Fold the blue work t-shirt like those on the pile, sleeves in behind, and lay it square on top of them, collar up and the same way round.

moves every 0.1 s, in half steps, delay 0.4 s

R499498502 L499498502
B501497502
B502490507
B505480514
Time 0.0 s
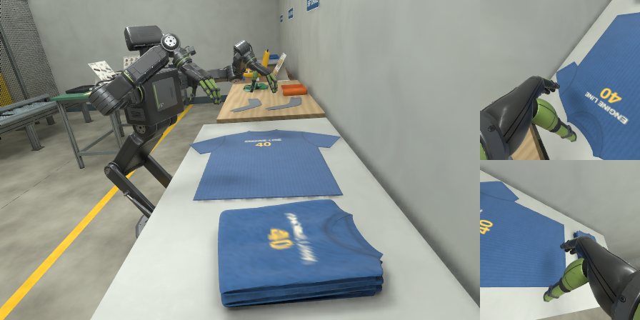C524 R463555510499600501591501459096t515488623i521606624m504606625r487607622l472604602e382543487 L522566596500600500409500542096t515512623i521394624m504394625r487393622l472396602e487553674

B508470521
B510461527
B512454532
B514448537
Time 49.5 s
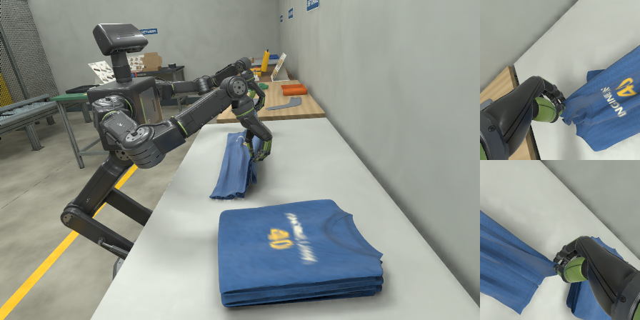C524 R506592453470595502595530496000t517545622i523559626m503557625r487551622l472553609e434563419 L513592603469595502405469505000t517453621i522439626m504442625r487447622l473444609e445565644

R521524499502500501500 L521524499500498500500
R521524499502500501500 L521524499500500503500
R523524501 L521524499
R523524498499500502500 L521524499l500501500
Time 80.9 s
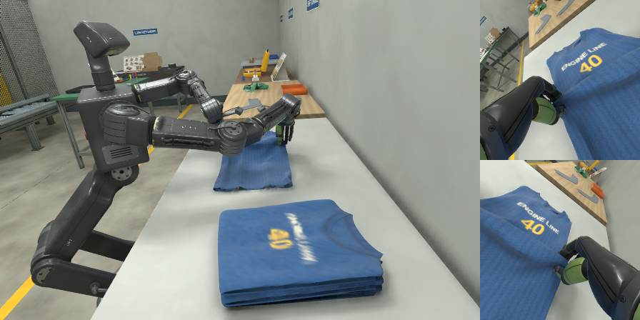C524 R534609529491600503505498600003t518541622i523561626m505559626r488553622l473554609e487572451 L477609531508600502496502400002t516457621i520439625m504440625r488445621l472443609e437544569

hold
hold
R497498500
hold
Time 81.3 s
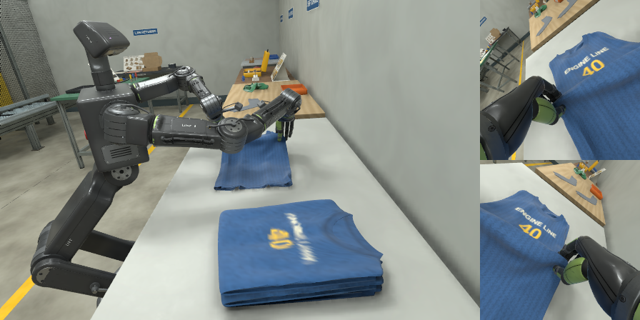C524 R534606529491600503505498600003t518541622i523561626m505559626r488553622l473554609e487571452 L477606531508600502495502400002t516457621i520439625m504440625r488445621l472443609e436541569

R496494502 L496494502
R496486502e500488503 L496486502e499488502
R497472500e500474503 L497474500e500474500
R497460500e499462504 L497462500e500464500
R497450500e499454504 L497450500e499458502
R497446500e501452506 L497446500e499454502
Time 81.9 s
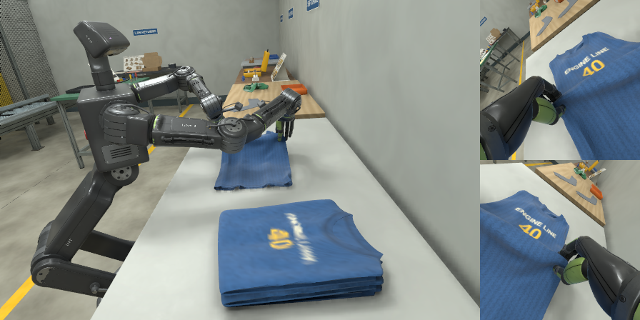C524 R534606529491600503505498600003t518541622i523561626m505559626r488553622l473554609e488570452 L477605531508600502495502400002t516457621i520439625m504440625r488445621l472443609e436540569

R497450500e501454506 L497452500e499456502
R496452502e499456504 L497454500e499458502
R496454502e499458504 L497456500m501509497e499458502
R497458500e499460504 L496458502e500460500
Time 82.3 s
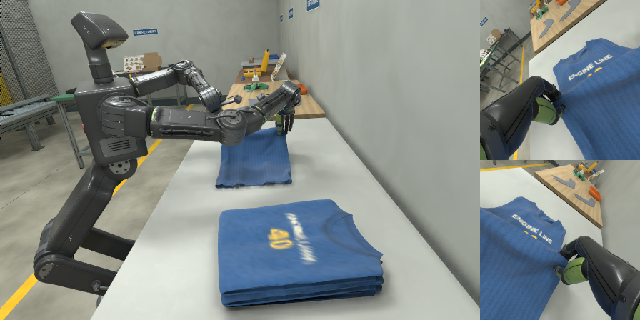C524 R534597529491600503505498600003t518541622i523561626m505559626r488553622l473554609e488560452 L477596531508600502495502400002t516457621i520439625m504440625r488445621l472443609e436531569

R497460500e499460504 L496460502i500519493r500501500e500462500
R497460500e499460504 L499460502t503476488e500464500
R497458500e499460504 L499460502l500501500e500464500
R496458499e499460504 L497460500m500509496e500464500
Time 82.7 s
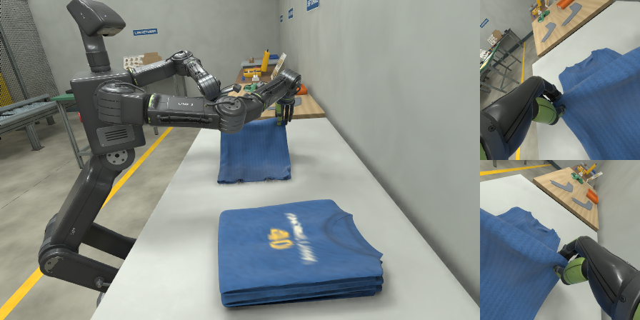C524 R534587529491600503505498600003t518541622i523561626m505559626r488553622l473554609e488551452 L477587531508600502495502400002t516457621i520439625m504441625r488445621l472443609e436521569

R496456499e499458504 L496456499r500501500e500460500
R497456500e499456504 L497456500e500458500
R496462502e499460504 L496464502i500519493e500462500
R496474502e499470504 L496476502e502472501
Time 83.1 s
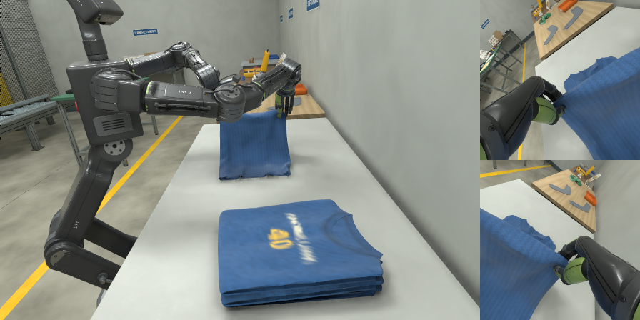C524 R534578529491600503505498600003t518541622i523561626m505559626r488553622l473554609e488543451 L477578531508600502496502400002t516457622i520439625m504441625r488445621l472443609e436513569

L497488500t503475487
L497496500i497519492m501510496l500501500
R496498499
Li498520492
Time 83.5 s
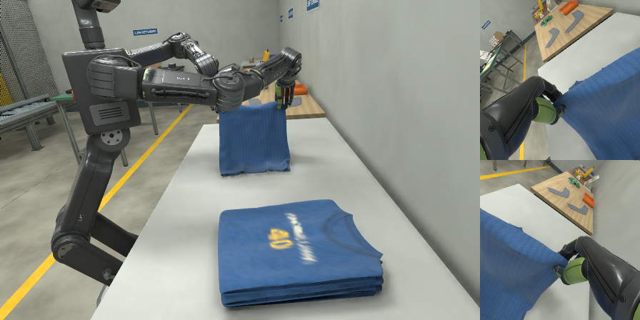C524 R534570529491600503505498600003t518541622i523561626m505559626r488553622l473554609e488535451 L477570531508600502495502400002t516457622i522439626m504441625r487446621l472444609e436505569

hold
hold
hold
hold
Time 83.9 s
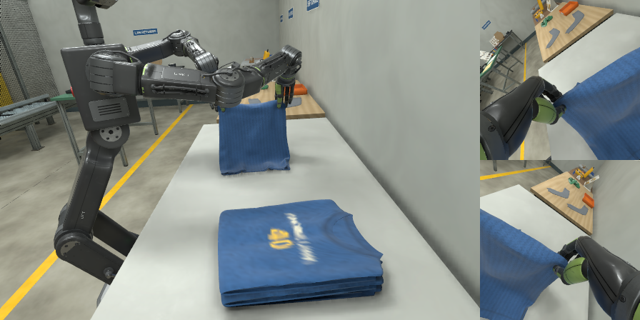C524 R534570529491600503505498600003t518541622i523561626m505559626r488553622l473554609e488535451 L477570531508600502495502400002t516457622i519439625m504441625r488446621l472445609e436505569

hold
R496488502 L497490500
R494482501500502500500 L497482500e497478497
R496476499 L496478502501502498500e495468496
R497474497502502501500 L496474502e494470498
R497472500503502500500 L496474502501502498500e493478502
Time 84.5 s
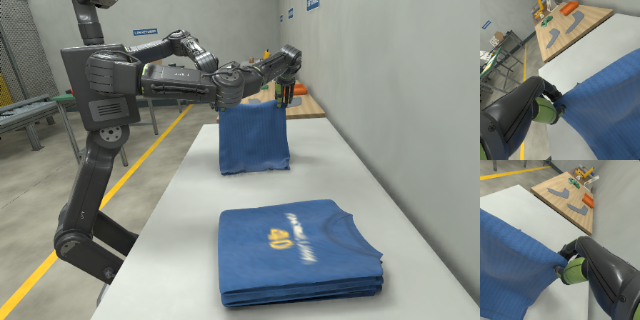C524 R534569529491600503505498600003t518541622i523561626m505559626r488553622l473554609e488534451 L477569531508600502495502400002t516457622i520439626m505441625r488446621l472445609e436505569

R497470500 L497470503e494482501
R497466500500502500500 L498468506500502500500e491470498
R497466500502504501500 L499466507500504500500e487458497
R494464501503504500500 L498464509503504500500e485450490
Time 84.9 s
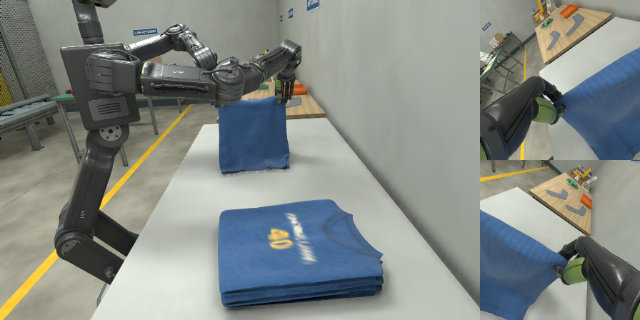C524 R534565529491600504507497600003t518541622i523561626m505559626r488553622l473554609e488532450 L477564531509600502494503400002t516457622i520439626m505441625r488446621l472445609e435498569

R494464498 L496464507e485454490
R496462499501504498500 L498464509503504500500r500501500e487466494
R497462497503508500500 L500466510504506498500
R497464497506512499500 L500464516504510498500
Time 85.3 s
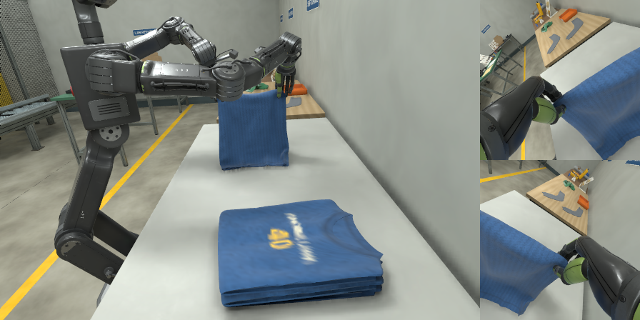C524 R535558529491599505509495599003t518541622i523561626m505559626r488553622l473554609e489529450 L477558533509600503492504400002t516457622i520439626m505441625r488446621l472445609e432489568

R497464497506514499500 L500462518504514498500
R495464496504514498500 L501464524504514498500
R495462493504516498500 L503464528506516499500
R495464493506518499500 L503466531507516498500
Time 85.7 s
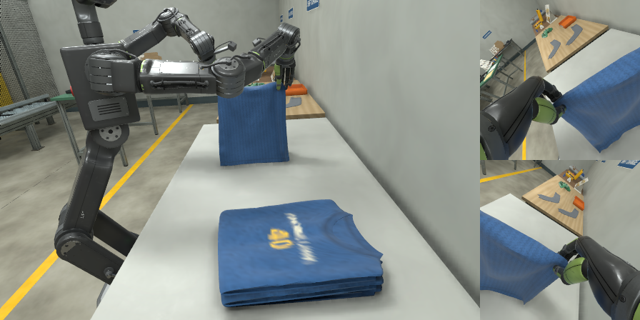C524 R535550528492599508515493599003t517541622i523561626m505559626r488553622l473554609e489527448 L478551535510599505487507401002t516457622i520439626m505441625r488447621l472445609e429483568

R495466493507518498500 L505468532505516497500
R495470493507516498500i497479492 L505470532505516497500
R494472495506516499500 L506472531507516498500
R494474495506518499500m500489495 L504474529507516498500
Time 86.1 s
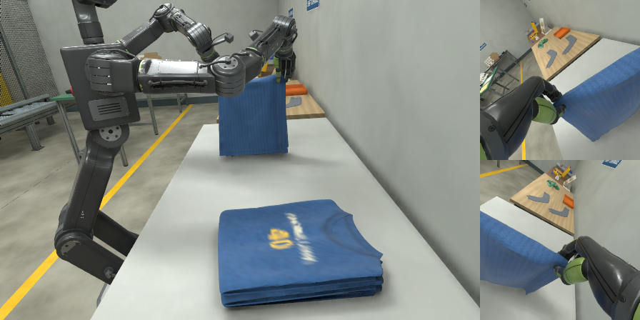C524 R534543527494599512526489596004t517541622i523561626m505559626r488553622l473554609e489526443 L479543541512599508476511404002t517457622i520439626m505441625r488447621l472445609e425479573

R494474495505520497500t503527487r500499500 L507476529505518497500
R493476496505520497500 L507478529504518495500
R491478498505518497500m500488495l500499500 L507478529504518495500
R490478497505518497500t504527486i499478491r500498499 L507478529505518497500
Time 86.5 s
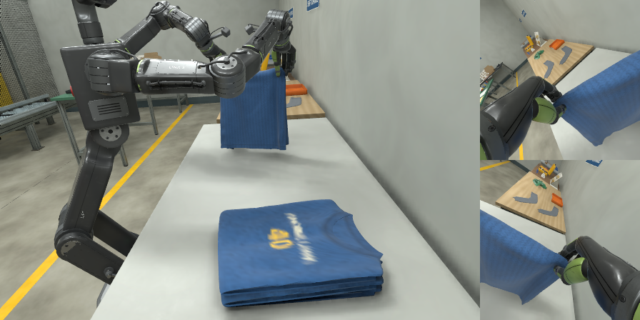C524 R534538526497598517539485591003t516541622i521561626m505559626r488553622l473554609e489525438 L481538547514598511464516408001t517457622i520439626m505441625r488447621l472445609e420476578

R488480498504518498500 L509480530505518497500
R488482498504518498500 L510482529505518497500
R490482497504518495500 L510484529505516497500t502475487
R490482497504518495500 L510484529504516498500
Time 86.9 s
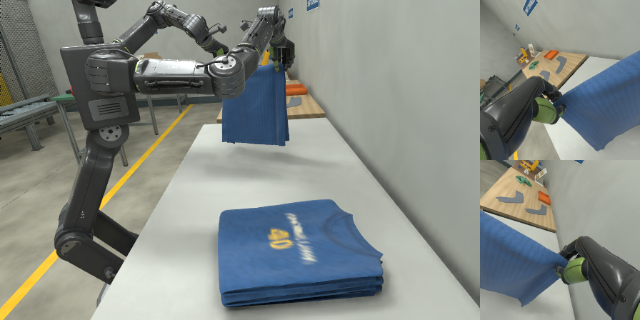C524 R533533525503598521551480584003t515542622i521561626m504559626r487553622l473554609e489525434 L484533554518598512452520414002t517457622i520439626m505442625r488447621l472445609e414475584

R488484498504518498500 L510484526503518497500
R487486500504518498500 L510486526504518495500i500521492
R489488501504518495500e499492494 L510488526504516495500
R489488501504518495500 L511488527504516495500
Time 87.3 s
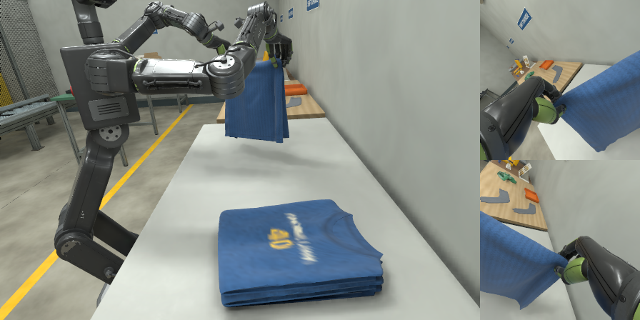C524 R532530524508597524561476575003t515542622i522561626m504559626r487552622l473553609e489524432 L487530560521597513442524422001t517456622i520438626m505442625r488447621l472445609e410476590

R489488501503516497500 L511488524504516495500
R487488503503516497500 L511490524504514495500
R487488503504516495500 L511490524502514494500
R487490503504514495500 L511490522502514494500
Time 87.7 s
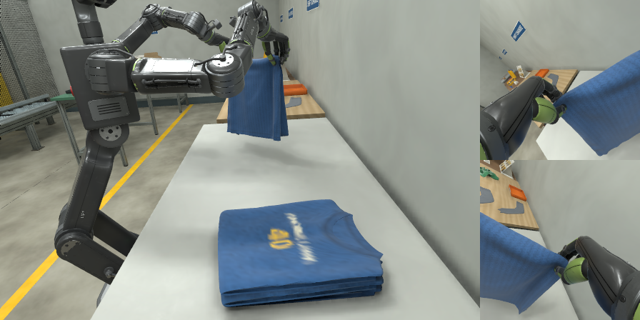C524 R530527524514596525571473565003t514542622i522561626m504560627r487552622l473553609e488523431 L490527566526596513433527431001t518457622i522439626m505442625r488447621l472445609e405477596

R488490505503514497500t505527486 L510490519504514495500
R489490504503514497500 L510490519504514495500t501475487
R489492504503514497500 L510492519503512497500
R489494504503512497500 L509494518503512497500
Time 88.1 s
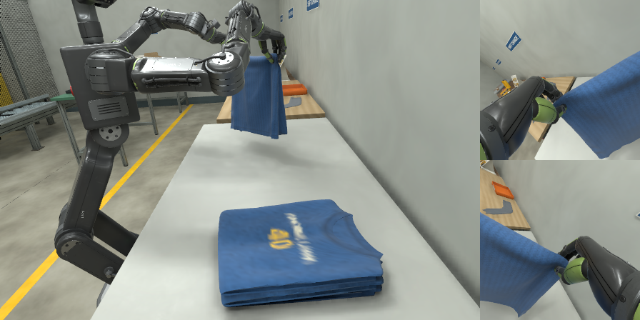C524 R529526525520595526577469556003t514542622i522561626m504560627r487552622l473553609e489522431 L493526571531594512427531439001t518456622i522439626m505442625r488447621l472445609e401480600

R489492504501512496500 L509494515501512496500
R490494502501512496500 L509494515501510496500
R490494502503510497500 L508494512503508497500
R492496504501508498500 L507494511501508498500
